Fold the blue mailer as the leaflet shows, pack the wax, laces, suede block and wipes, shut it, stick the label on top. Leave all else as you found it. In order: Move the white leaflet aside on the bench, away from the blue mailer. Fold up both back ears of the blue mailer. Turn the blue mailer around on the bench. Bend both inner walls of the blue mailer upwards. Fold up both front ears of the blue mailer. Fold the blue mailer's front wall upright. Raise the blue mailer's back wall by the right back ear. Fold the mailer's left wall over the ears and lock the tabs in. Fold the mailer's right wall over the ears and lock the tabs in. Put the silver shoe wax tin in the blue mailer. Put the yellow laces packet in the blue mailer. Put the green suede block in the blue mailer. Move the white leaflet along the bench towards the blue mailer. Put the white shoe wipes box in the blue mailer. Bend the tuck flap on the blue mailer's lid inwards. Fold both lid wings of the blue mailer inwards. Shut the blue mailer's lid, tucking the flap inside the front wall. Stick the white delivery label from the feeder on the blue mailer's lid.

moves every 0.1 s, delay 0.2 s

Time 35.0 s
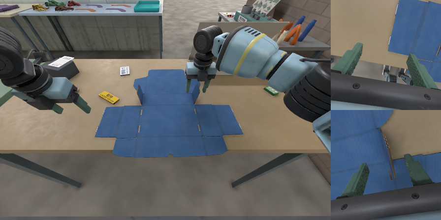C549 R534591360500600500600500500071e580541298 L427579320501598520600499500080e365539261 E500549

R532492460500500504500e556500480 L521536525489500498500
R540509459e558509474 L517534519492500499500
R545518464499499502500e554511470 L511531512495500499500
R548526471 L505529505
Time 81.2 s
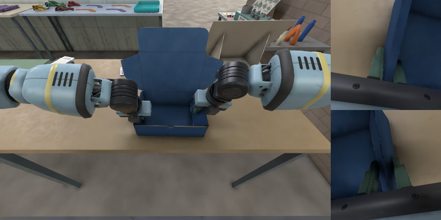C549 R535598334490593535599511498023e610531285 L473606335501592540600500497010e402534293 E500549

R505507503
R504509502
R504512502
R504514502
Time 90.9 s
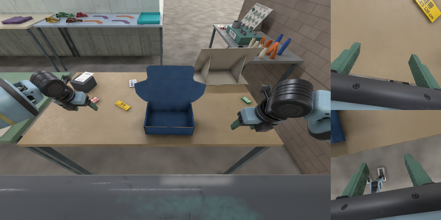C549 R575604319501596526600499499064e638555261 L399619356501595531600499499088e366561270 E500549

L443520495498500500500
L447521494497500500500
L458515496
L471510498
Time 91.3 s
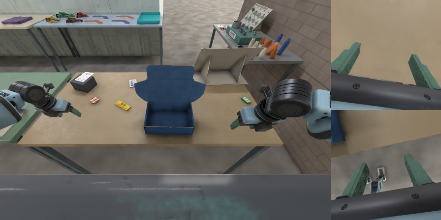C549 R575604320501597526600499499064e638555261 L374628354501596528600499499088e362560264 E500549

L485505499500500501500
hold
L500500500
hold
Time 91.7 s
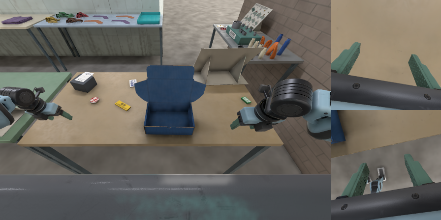C549 R575604320501597526600499499064e638555261 L363632353501596527600500500088e362561263 E500549

hold
hold
L500499500
R501499500
L500499501
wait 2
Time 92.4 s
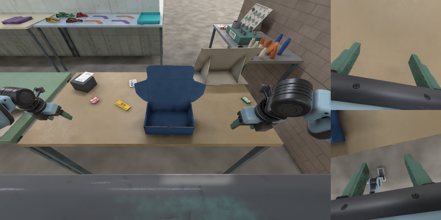C549 R575604320501596526600499499064e638555261 L363632353500596527600500500088e362561263 E500549

hold
B504499500
B514496498
B528493497
R501502505 L502501504499500500500 B542489495
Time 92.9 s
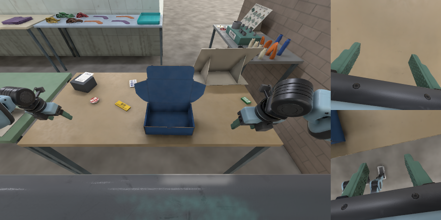C549 R575604320501596526600499499064e638555262 L363632353500596527600500500088e362561263 E500549

B552487494
L501501503 B557485493
B556485494
B551487494
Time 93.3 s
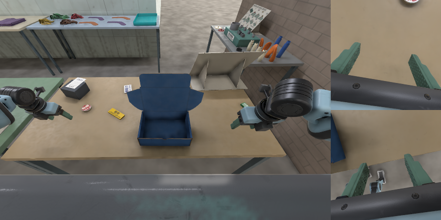C549 R575604320501596526600499499064e637555258 L364632353500596526600500500088e361561260 E500549

B543489495
B531492496
B516496498
hold
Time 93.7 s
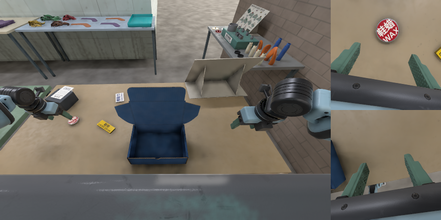C549 R575604320501597526600499499064e637555259 L363632352500597526600500500088e361561260 E500549

hold
hold
hold
hold
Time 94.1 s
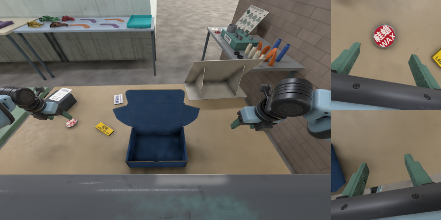C549 R575604320501596526600499499064e638555262 L363632353500596526600500500088e362561264 E500549

hold
hold
hold
hold
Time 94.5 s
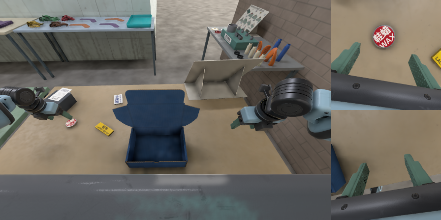C549 R575604320501597526600499499064e638555261 L363632353500597526600500500088e362561263 E500549

L500502501
L499510503500501500500
L498521506
L497530509500502500500
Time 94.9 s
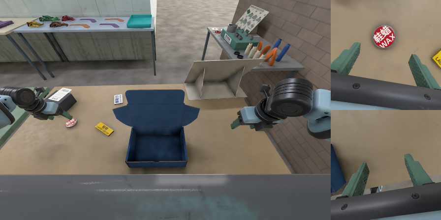C549 R575604320501597526600499499064e638555261 L363633353500596526600500499088e362561263 E500549

L497534511
L498532509
L500526507
L500518505
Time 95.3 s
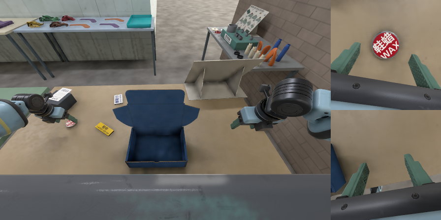C549 R575604320501597526600499499064e638555261 L362645357501597526600500497088e366567269 E500549

L500511503
L500505501
hold
hold
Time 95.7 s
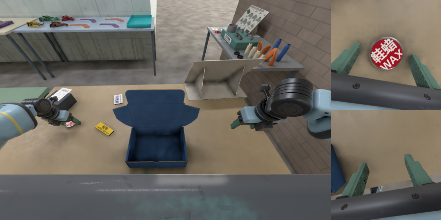C549 R575604320501596526600499499064e638555261 L362652359501597526600500497088e370572272 E500549

L500500500500500500462
hold
L500500500
hold
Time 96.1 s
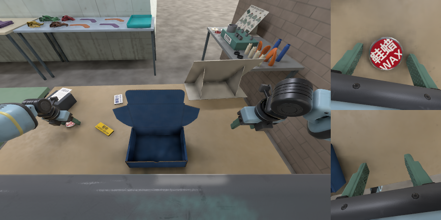C549 R575604320501596526600499499064e638555261 L362652359501597526600500497072e371572273 E500549

hold
hold
L500500500500500500491
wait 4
L497489493500499500500
L494476486500498500500
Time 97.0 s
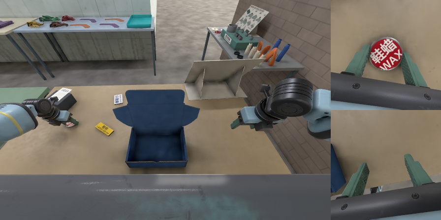C549 R575604320501596526600499499064e638555261 L362652359501597526600500497056e371572273 E500549

L493458486500498500500
L499447489
L512445490e485473484
L528453488499500500500
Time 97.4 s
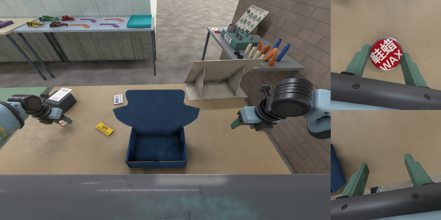C549 R575604320501596526600499499064e638555261 L360640354500596526600500499056e365567267 E500549

L544472482498500500500
L555489478
L560498476498500500500
L561499476498500499500
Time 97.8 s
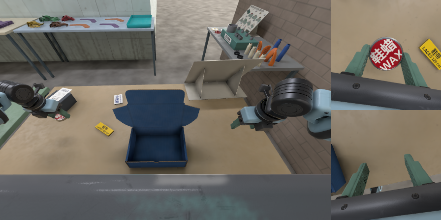C549 R575604320501597526600499499064e638555261 L374624347499597525600501500056e360558260 E500549

L561499476498500499500
L561499476
L562500478498500500500e509508517
L562500481e513510524
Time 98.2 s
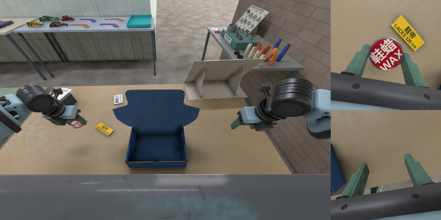C549 R575604320501597526600499499064e638555261 L400623337500597523600500500056e359559259 E500549

L563499484e517513529
L563500485
L563498486499500499500
L563499485
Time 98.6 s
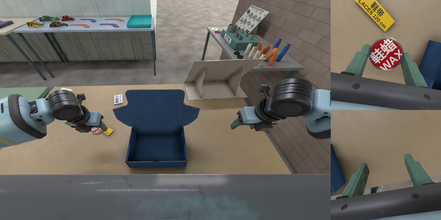C549 R575604320501597526600499499064e638555261 L427623329499597522600501500056e365563268 E500549

L563500485498501500500
L563500485
L563499486e548514536
L562499486499500499500
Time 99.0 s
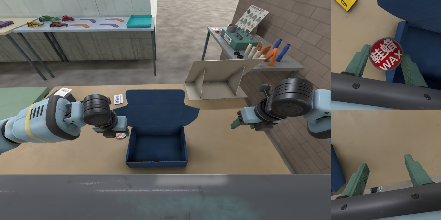C549 R575604320501597526600499499064e638555261 L454622322500598520600500500056e379572283 E500549

L562500486
L560504485499500500500
L547518488
L531533493
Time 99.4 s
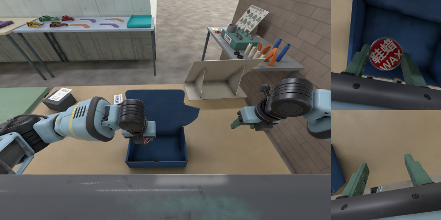C549 R575604320501597526600499499064e638555261 L480623316500598519600500500056e401578297 E500549

L515544497e512518494
L505546499500500499500e503516491
L500541500
L499533500
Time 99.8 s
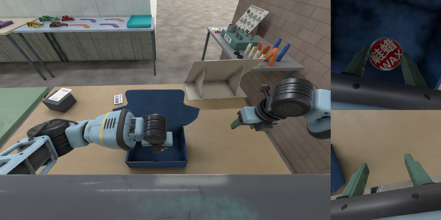C549 R575604320501597526600499499064e638555261 L492637313499598519600501500056e416586299 E500549

L499523500
L499515500500500500512
L500508500
hold
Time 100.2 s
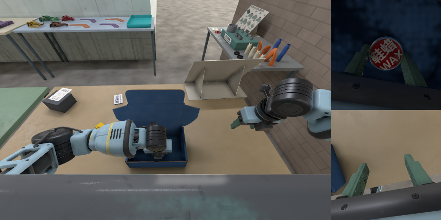C549 R575604320501596526600499499064e638555261 L492650313500598519600500500056e415591295 E500549

hold
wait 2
L499487500
L499472500
L500457501e499482511
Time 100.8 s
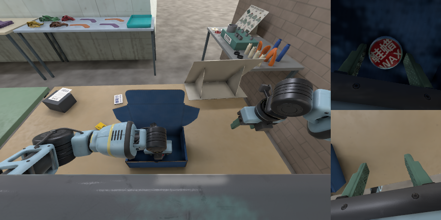C549 R575604320501597526600499499064e638555261 L492651313500598519600500500068e416592295 E500549

L499449500500500500503e499478514
L491448501500502500500e492476512
L480456502499504501500
L462474505499507501500
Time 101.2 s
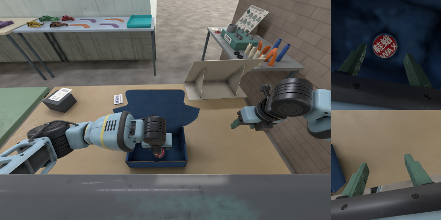C549 R575604320501596526600499499064e638555261 L492634314500598520600500500069e415585299 E500549

L446493506499510501500
L438502507500512502500
L438502508500512502500
L440502509499513501500e447479466
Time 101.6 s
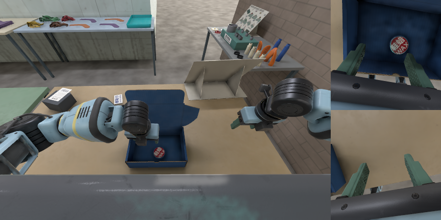C549 R575604320501597526600499499064e638555261 L477622315501598518599501490071e400578297 E500549

L442503510499516502500e453477465
L448504515499524503500
L457505521499532503500
L467506524498537504500
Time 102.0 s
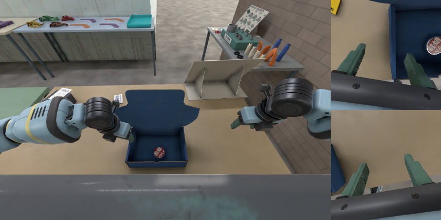C549 R575604320501596526600499499064e638555261 L451623319503598517595503470071e377569283 E500549

L473506524498538504500
L476506524498538504500
L475506524499539504500
L475506524499539504500
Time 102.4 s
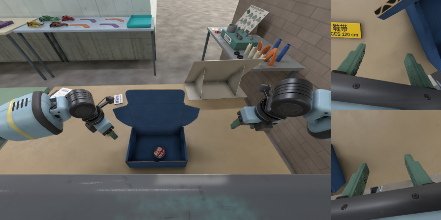C549 R575604320501597526600499499064e638555261 L436626329506599512568505427071e371564277 E500549

L475506524499538504500
L475506524499538504500e506495509
L475506524499538504500e507495511
L476505524499538504500
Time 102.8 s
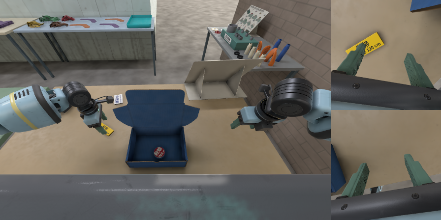C549 R575604320501596526600499499064e638555261 L425629339505600506518505402071e372563279 E500549

L477507521498535504500
L482504518499528503500
L487503512500520502500
L493501506500510501500
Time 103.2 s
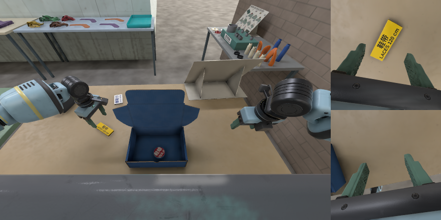C549 R575604320501597526600499499064e638555261 L414631349502600501464501407071e375562283 E500549

hold
hold
L502510497
L504522494
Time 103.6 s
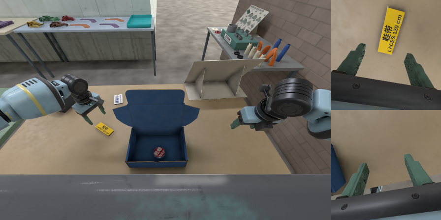C549 R575604320501596526600499499064e638555261 L411632352500600500448500415071e377562285 E500549

L506532492
L505535494
L503534496
L501528498e505509502
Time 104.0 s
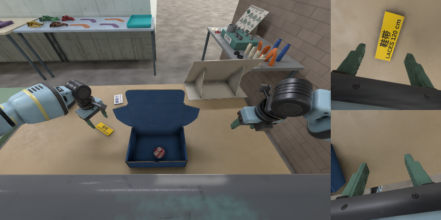C549 R575604320501597526600499499064e638555261 L412640350500600500448500415071e377566284 E500549

L500519500
L500511501
L500505500
hold
